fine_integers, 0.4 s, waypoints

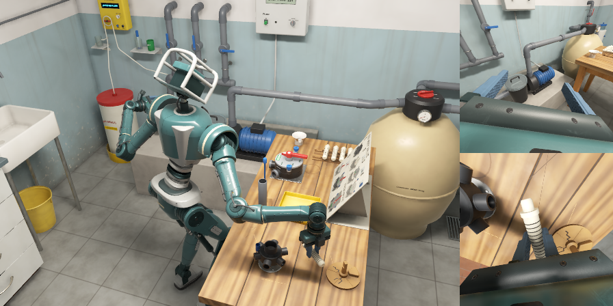R 86 -727 866, -1 1 -100, 96 -29 -2, 24. L 213 536 1024, 97 -11 -20, -16 -94 -28, 110. Base. Camera -814 -1370 2058, 52 65 -55, 76 -64 -4
8612,-72653,86594,-25076,-18660,68,2410,21337,53606,102407,-22988,4725,-19105,11000,0,0,0

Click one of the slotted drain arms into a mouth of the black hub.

-411,-74348,84430,-22649,-21538,65,46,21340,53602,102424,-22990,4731,-19100,11000,13,9,0
